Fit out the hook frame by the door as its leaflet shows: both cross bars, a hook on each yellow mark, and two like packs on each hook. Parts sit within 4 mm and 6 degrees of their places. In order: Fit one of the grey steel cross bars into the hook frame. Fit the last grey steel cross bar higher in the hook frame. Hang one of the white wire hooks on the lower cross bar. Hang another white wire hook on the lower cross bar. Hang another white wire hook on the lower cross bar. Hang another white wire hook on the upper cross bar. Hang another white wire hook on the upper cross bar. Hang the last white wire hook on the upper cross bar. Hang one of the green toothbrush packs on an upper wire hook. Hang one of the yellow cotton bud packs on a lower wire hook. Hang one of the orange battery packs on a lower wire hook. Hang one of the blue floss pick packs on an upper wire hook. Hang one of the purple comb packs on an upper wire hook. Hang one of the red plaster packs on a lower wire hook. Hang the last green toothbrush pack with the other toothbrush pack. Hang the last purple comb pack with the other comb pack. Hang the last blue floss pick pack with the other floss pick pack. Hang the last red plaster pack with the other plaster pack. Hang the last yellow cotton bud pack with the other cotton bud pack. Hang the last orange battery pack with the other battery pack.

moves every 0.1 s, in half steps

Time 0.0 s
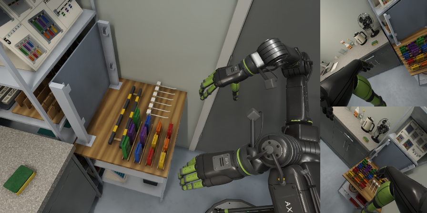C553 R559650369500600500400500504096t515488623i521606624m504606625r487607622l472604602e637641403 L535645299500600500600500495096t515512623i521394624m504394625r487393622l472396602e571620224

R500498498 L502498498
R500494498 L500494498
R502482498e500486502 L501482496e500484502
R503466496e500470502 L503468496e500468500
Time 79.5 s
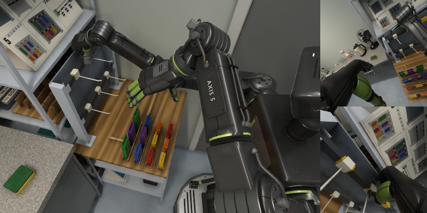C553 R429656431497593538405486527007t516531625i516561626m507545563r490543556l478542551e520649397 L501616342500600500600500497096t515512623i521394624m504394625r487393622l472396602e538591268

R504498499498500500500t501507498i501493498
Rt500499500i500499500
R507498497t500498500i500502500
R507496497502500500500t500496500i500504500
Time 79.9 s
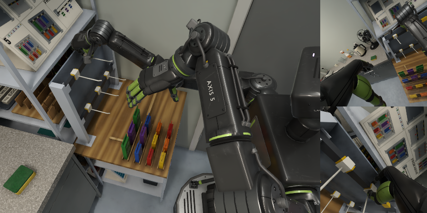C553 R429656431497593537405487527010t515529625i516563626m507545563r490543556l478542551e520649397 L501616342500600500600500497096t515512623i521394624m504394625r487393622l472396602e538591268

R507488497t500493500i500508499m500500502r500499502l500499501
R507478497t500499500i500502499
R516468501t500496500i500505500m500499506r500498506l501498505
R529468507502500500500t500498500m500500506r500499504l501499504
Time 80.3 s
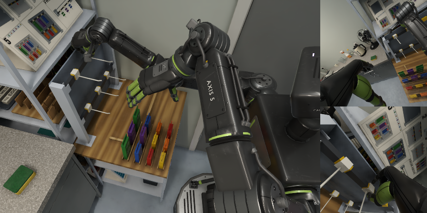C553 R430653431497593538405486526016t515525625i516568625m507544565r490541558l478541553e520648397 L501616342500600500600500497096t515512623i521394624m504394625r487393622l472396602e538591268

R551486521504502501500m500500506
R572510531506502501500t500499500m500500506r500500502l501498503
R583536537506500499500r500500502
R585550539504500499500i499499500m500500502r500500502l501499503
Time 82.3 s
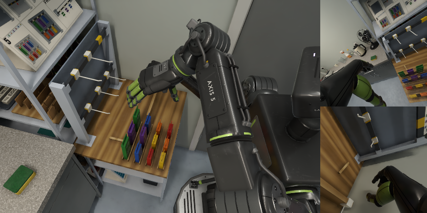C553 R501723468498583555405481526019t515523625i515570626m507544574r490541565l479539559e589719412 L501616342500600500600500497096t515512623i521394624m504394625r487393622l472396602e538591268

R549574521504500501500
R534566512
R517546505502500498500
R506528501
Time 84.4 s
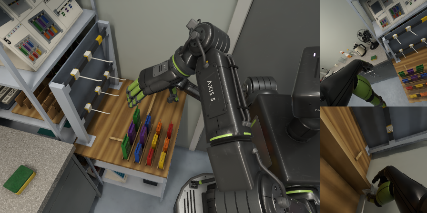C553 R508745472498582557406479526019t515523625i515570626m507544574r490541565l479539559e599722406 L501616342500600500600500497096t515512623i521394624m504394625r487393622l472396602e538591268

R502506498500500500500
R502500498502500498500i501493500
R500496498t500505500i501493500
Rt500504500i501493500
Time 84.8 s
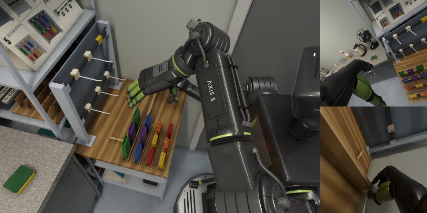C553 R508746472498582557406480526010t515529625i515563626m507544574r490541565l479539559e599722406 L501616342500600500600500497096t515512623i521394624m504394625r487393622l472396602e538591268

Rt500501499i500497499
R502498498t501506498i501493497m500500499
Rt501511497i502489496m500500497r500500497l500500497
R502496498t501514496i502486495l501500497
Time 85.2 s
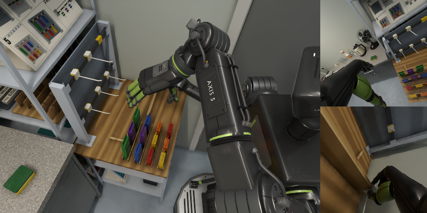C553 R508746472498582557406480526008t515530624i516561626m507544572r490541564l479539558e599722406 L501616342500600500600500497096t515512623i521394624m504394625r487393622l472396602e538591268

R502486498m500500497r500500497
R502472498m500500497r500500497l501501498
R500450498m500500497l500500498
R495432495502502500500m500500497r500500497l500500498
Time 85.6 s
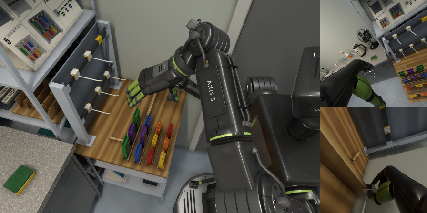C553 R508741472498582557406480526007t515530624i515561625m507544569r490541561l479540555e599722407 L501616342500600500600500497096t515512623i521394624m504394625r487393622l472396602e538591268

R479420492504504501500m500500497r500501497l500500498
R464414488504506501500
R448408483506508501500m500500497r500501497l500501498
R438408481508508499500
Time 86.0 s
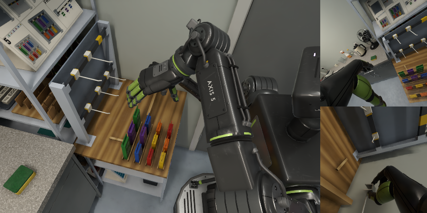C553 R499721470501580561407478530008t515530624i515561625m507544565r490542558l479540553e588720410 L501616342500600500600500497096t515512623i521394624m504394625r487393622l472396602e538591268

R434408480508508499500m500500497r500501498l500501498
R434406480506508501500
R434406480506506501500
R434406482504506501500
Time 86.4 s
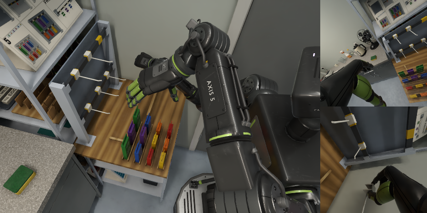C553 R485702466504577564409477534008t515530624i515561625m507544563r490542556l478541551e568713412 L501616342500600500600500497096t515512623i521394624m504394625r487393622l472396602e538591268

R434406482504504501500
R436406483
R436406483500498500500
R436404483498498500500
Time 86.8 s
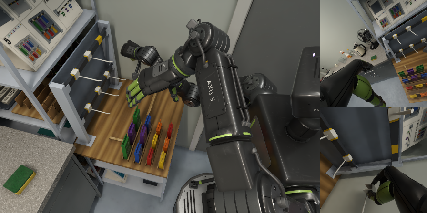C553 R470683463505577564409477534007t515530624i515561625m507544563r490542556l478541551e548700412 L501616342500600500600500497096t515512623i521394624m504394625r487393622l472396602e538591268

R438406483496496499500
R438406483496494499500
R436406483496492501500
R436406483494492501500
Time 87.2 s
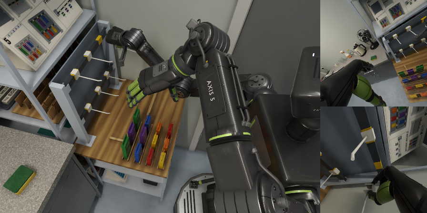C553 R456663460503579561407479531007t515530624i515561625m507544563r490542556l478541551e533681411 L501616342500600500600500497096t515512623i521394624m504394625r487393622l472396602e538591268

R438406483492490501500
R440410483492490501500
R441428488494490501500
R446454493496492501500
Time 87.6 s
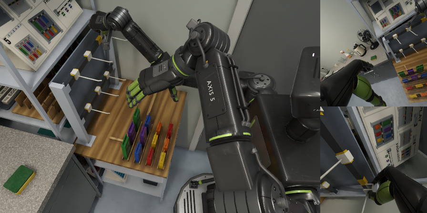C553 R442647458500582557405482527007t515530624i515561625m507544563r490542556l478541551e524657407 L501616342500600500600500497096t515512623i521394624m504394625r487393622l472396602e538591268

R462482497
R476498498498498502500
R490504498
hold
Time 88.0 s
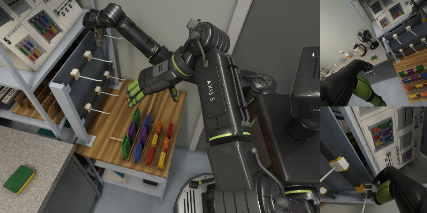C553 R437646458500583556405482526008t515530624i515561625m507544563r490542556l478541551e523648406 L501616342500600500600500497096t515512623i521394624m504394625r487393622l472396602e538591268

hold
hold
hold
hold
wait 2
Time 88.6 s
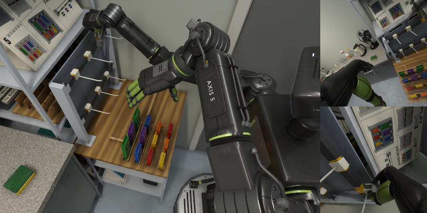C553 R437646458499583556405482526008t515530624i515561625m507544563r490542556l478541551e523648406 L501616342500600500600500497096t515512623i521394624m504394625r487393622l472396602e538591268

R498502498503500496500
R494508497506500491500
R496514497506500491500
R500518498
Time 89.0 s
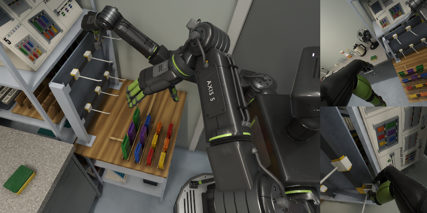C553 R436649458504581558404486525008t515530624i515561625m507544563r490542556l478541551e523645405 L501616342500600500600500497096t515512623i521394624m504394625r487393622l472396602e538591268

R502524498502500498500
R502528498
R505528497
R505524497
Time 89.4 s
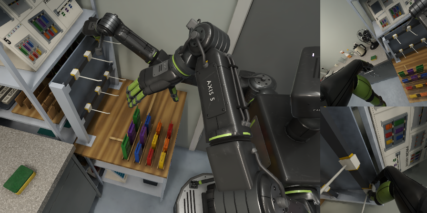C553 R436655458504581559404486525007t515530624i515561625m507544563r490542556l478541551e523651405 L501616342500600500600500497096t515512623i521394624m504394625r487393622l472396602e538591268

R505512497
hold
hold
hold
R505498497498500500500t500507498i501493498
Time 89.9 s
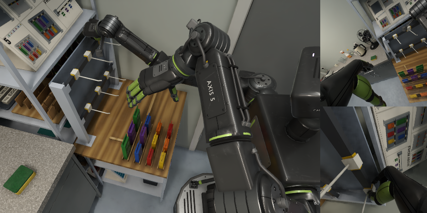C553 R436657458504581559404486525007t515530624i515561625m507544563r490542556l478541551e523652406 L501616342500600500600500497096t515512623i521394624m504394625r487393622l472396602e538591268

Rt500499500i500499500
R505496497t500498500i500502500
Rt500496500i500504500
R505490497502500500500t500494500i500507499m500500502r500499502l500499502
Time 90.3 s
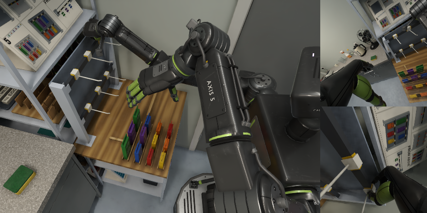C553 R436657458504581558404487525011t515528624i515564626m507544563r490542556l478541551e523652406 L501616342500600500600500497096t515512623i521394624m504394625r487393622l472396602e538591268

R507482495t500496500i500507499m500497504r500499504l501498503
R511470494i500504500m499499508l500499505
R517464493r500499506
R526462492m500501506l500500502
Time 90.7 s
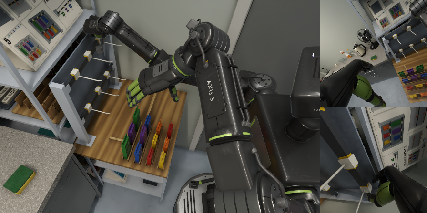C553 R438652458504581559404486525017t515524624i515570625m506543570r490541561l478539556e523651406 L501616342500600500600500497096t515512623i521394624m504394625r487393622l472396602e538591268

R532464491m500500502r500499505l500500502
R532474491m500500502r500500502
R526484492m500501502r500500502l500500502
R516492493
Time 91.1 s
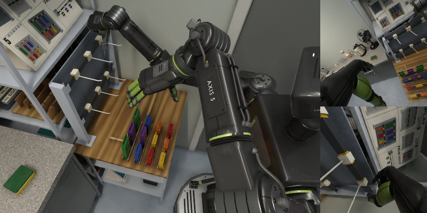C553 R443646456504581559404486525017t515524624i515570625m506543573r490540565l478539558e523654406 L501616342500600500600500497096t515512623i521394624m504394625r487393622l472396602e538591268

R507496495l501500502
hold
hold
hold
Rt500497501i500505501m499500504r500500501
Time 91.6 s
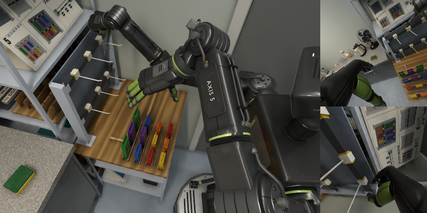C553 R444646456504581559404486525018t515524624i515570625m507544574r490540566l479539560e523654406 L501616342500600500600500497096t515512623i521394624m504394625r487393622l472396602e538591268

Rt500486502i500515502m499504521r500498512l501498505
Rt500473501i501527500m497525542r498511540l501500525
Rt500469498i505528498m497548544r497545554l497523545
Rt500477497i505518498m499557529r497561542l490556540
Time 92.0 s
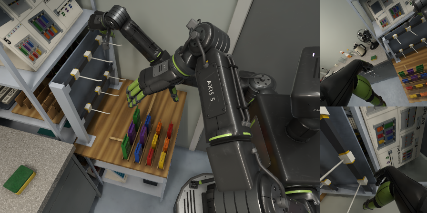C553 R444646456504581559404486525065t515500626i517595626m503564615r489550606l480539586e523654406 L501616342500600500600500497096t515512623i521394624m504394625r487393622l472396602e538591268

Ri504510498r499551517l491559520
Rt500495499i502504499m501519501r500523501l495541499
Rm500507499r500513498l500518493
R505496497t500505502i500495501m500494500r500499498l502491503
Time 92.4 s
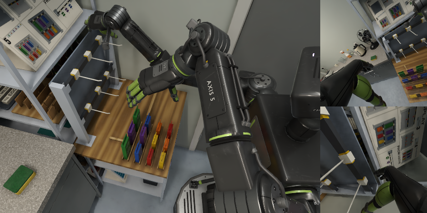C553 R444646456504581559404486525096t515488623i521604625m504605625r487603623l472598605e523654406 L501616342500600500600500497096t515512623i521394624m504394625r487393622l472396602e538591268

R512502492500494500500t500512502i500488501m500488500r500492499
R523510486502488500500m500488500r500490499l500493503
R539522474506482501500t500511500i500494499m500488500r500489500l500499500
R555532465508474501500i500493499m500495500r500495500
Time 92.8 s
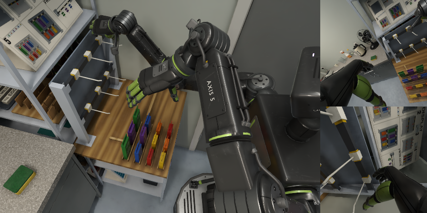C553 R449650452497579561402485514074t515502627i521592626m504590625r487590622l473587610e525664407 L501616342500600500600500497096t515512623i521394624m504394625r487393622l472396602e538591268

R566538461508468501500i500498499m500495500r500495500
R570540459508466499500t500503498i500497500m500496500r500496500
R570542457508464499500i500497500
R569542455508464499500t500505500e550580503
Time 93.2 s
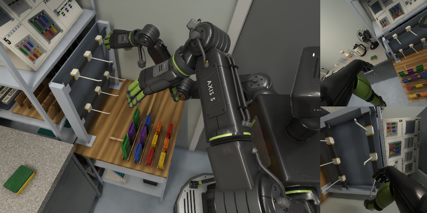C553 R463659444480574564402484488065t515506624i521587626m504585625r487586622l473587609e535685410 L501616342500600500600500497096t515512623i521394624m504394625r487393622l472396602e538591268

R567544455508466499500t500504500i500497500m500499500e553576499
R563546454508466501500t500501500i500501500e557570498
R557552453508466501500t500501500i500499500e562568496
R553556450508464499500e564564495
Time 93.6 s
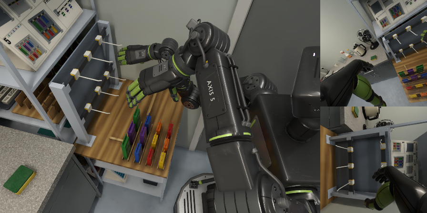C553 R475670434462569561409484462062t515508624i521585626m504585625r487585622l473587609e547701410 L501616342500600500600500497096t515512623i521394624m504394625r487393622l472396602e538591268

R547556449508464499500i500499500e566558491
R545556449508464501500e571554488
R543558449508464501500e575552487
R543560451508466499500e577546487
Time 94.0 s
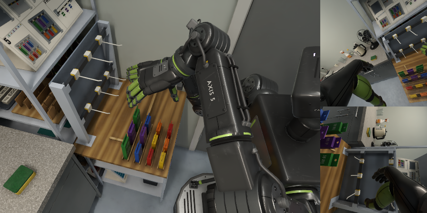C553 R484682423446565554422487438061t515509624i521585626m504585625r487585622l473587609e563713407 L501616342500600500600500497096t515512623i521394624m504394625r487393622l472396602e538591268

R539562450508466499500e580540485
R535564449508464501500e582536484
R531566453508464501500e582530486
R528568454508464501500e579522487
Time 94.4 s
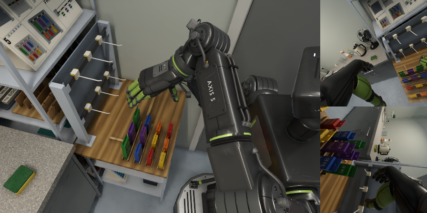C553 R490696413433561542441492419061t515509624i521585626m504585625r487585622l473587609e580721404 L501616342500600500600500497096t515512623i521394624m504394625r487393622l472396602e538591268

R526570454508464501500e577516489
R524570453510466502500e570510492
R515568460510466502500e558504496
R506568467508468501500e540500501
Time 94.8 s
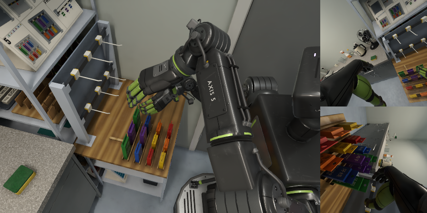C553 R493710404424558530461497408061t515509624i521585626m504585625r487585622l473587609e596723402 L501616342500600500600500497096t515512623i521394624m504394625r487393622l472396602e538591268

R489560480506476501500e515498505
R477550492504484501500e497498508
R476530500502490500500e487498506
R484516501
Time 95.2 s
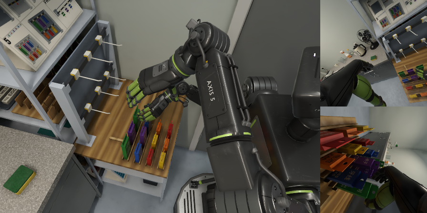C553 R489721402420557521474499403061t515509624i521585626m504585625r487585622l473587609e597723403 L500616342500600500600500497096t515512623i521394624m504394625r487393622l472396602e538591268

R494504501
hold
R502496498
hold
hold
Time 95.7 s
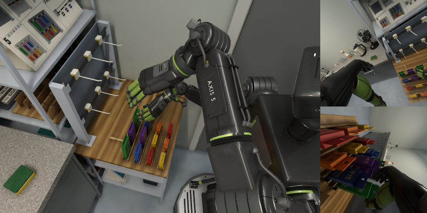C553 R488721402421557521474499403061t515509624i521585626m504585625r487585622l473587609e596723403 L501616342500600500600500497096t515512623i521394624m504394625r487393622l472396602e538591268

hold
R500498498
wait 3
R494502499
R486506502
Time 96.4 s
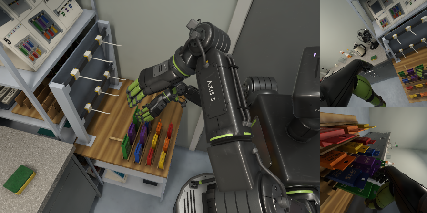C553 R487722402421557521474499403061t515509624i521585626m504585625r487585622l473587609e595723403 L501616342500600500600500497096t515512623i521394624m504394625r487393622l472396602e538591268

R479512504
R475516506
R477514504500502498500
R486508502t500505500i500495500m500495500r500495500l500495500
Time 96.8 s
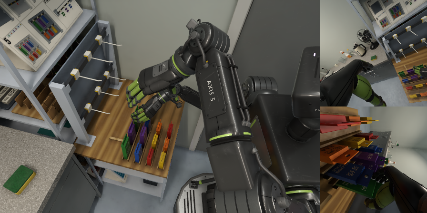C553 R482726404421558521473500404061t515509624i521585626m504585625r487585622l473587609e592723403 L500616342500600500600500497096t515512623i521394624m504394625r487393622l472396602e538591268

R494502499502500500500l500491500
R500500498502500502500t500505500m500495500r500495500l500497500
R502498498t500504500i500495500m500495500r500495500l500497500
R502496498500500502500t500504500i500495500m500495500r500495500l500498500
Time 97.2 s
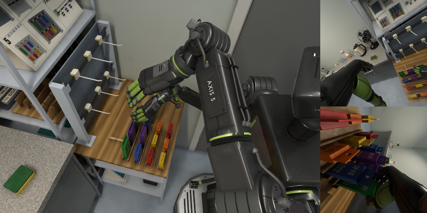C553 R481726404421557522473500404050t515514624i521579626m504579625r487578622l473580610e591723403 L501616342500600500600500497096t515512623i521394624m504394625r487393622l472396602e538591268

Rt500500501i500499500m500499500r500495500l500495500
Rt500507499i500498499
R502498498t501515498i500495499m500499499r500498500
R502496498t501519497i500492499m500496499
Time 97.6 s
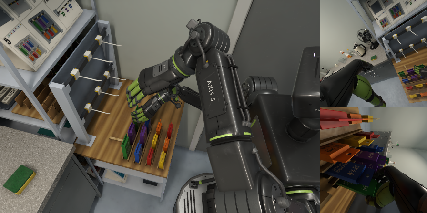C553 R481726404421557522474500404048t515516624i521579625m504579625r488574622l473576610e591723403 L501616342500600500600500497096t515512623i521394624m504394625r487393622l472396602e538591268

R502486498t501515498i500491499m500495499
R502472498t501516498i500488499m500492499r500497500l500497500
R500450498e478496508
R496432497e467492515
